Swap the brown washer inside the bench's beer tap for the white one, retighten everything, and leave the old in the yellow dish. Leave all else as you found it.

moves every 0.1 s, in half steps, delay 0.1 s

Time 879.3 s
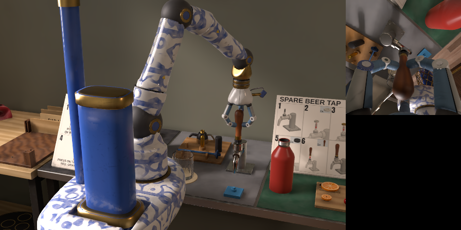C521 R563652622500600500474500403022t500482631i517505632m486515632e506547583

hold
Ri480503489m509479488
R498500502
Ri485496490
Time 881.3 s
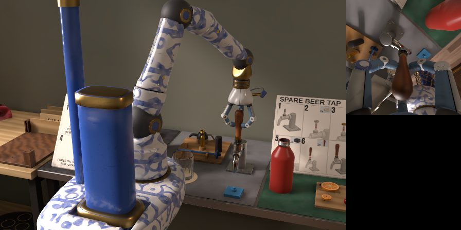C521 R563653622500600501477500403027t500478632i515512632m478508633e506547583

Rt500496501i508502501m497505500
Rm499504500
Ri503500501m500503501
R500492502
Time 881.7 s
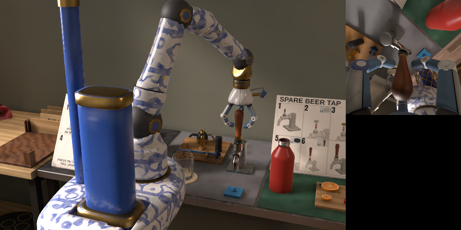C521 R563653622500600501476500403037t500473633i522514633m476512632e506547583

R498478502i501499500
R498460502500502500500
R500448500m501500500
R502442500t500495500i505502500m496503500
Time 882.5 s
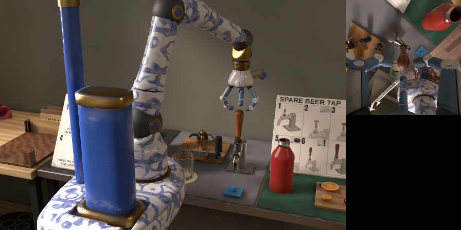C521 R563635622503600502479503402048t500468633i528515633m472516633e500544577

R494460501520472467500t500493508
R491464503523470461500
R489466504522470457500t500497502
R484462511515460458500t500499500
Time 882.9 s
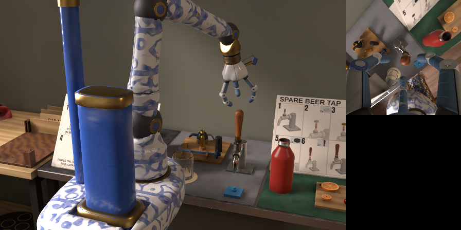C521 R562625623529593522505521402065t500460643i536520643m465520643e484540562

R478456525504446464500t500500499
R467458541493434468500t500500499
R456472557487426469500
R451488563489428468500
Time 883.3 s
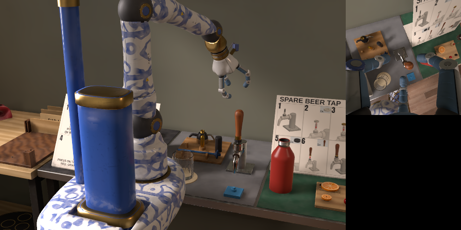C521 R557617630538586534546514412065t500460642i536520643m465520643e478540555

R453496561496438467500
R461500550499452473500
R469500537499466484500
R481500525499480492500
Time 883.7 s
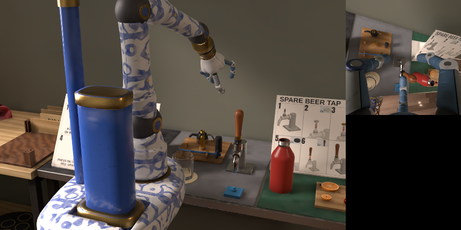C521 R548616642539580546579497438065t500460642i535520643m465520643e476540552

R492500511
hold
hold
hold
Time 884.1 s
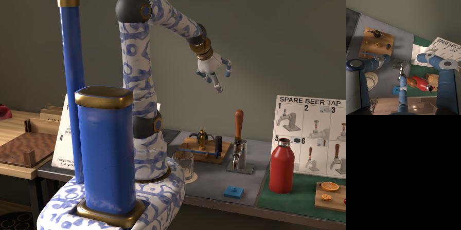C521 R546616644538579548582495443065t500460642i535520643m465520643e476540552

hold
hold
hold
hold
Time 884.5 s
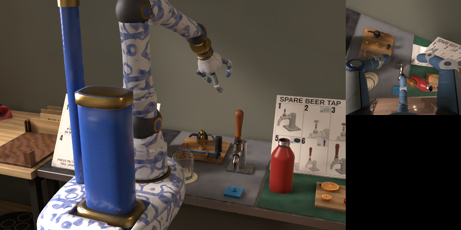C521 R546616644538579548582495443065t500460642i535520643m465520643e477540552

hold
hold
hold
hold
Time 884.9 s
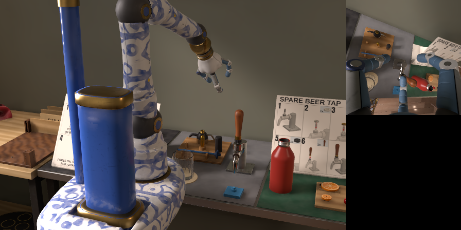C521 R546616644538579548582495443065t500460642i535520643m465520643e477540552

done
